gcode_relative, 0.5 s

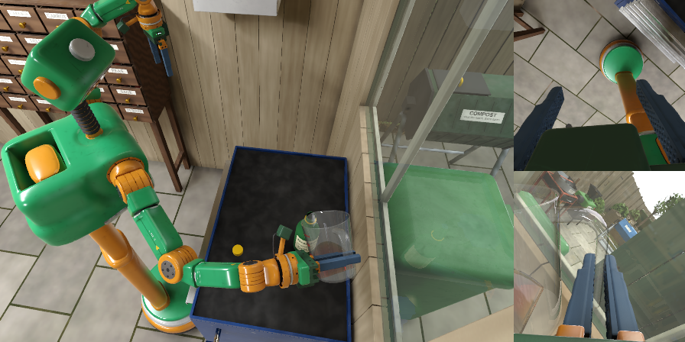R 387 -628 312, 91 -39 -12, -22 -71 67, 9. L 337 180 388, 0 0 -100, 0 -100 0, 80. Camera 64 -731 976, 35 50 -79, 81 -59 -1

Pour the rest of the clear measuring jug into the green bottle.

T1 G91 G1 X3.3 Y3.4 Z-8.1 A-3.0 B0.8 C-1.0 S0.0
T2 G91 G1 X0.0 Y0.5 Z0.0
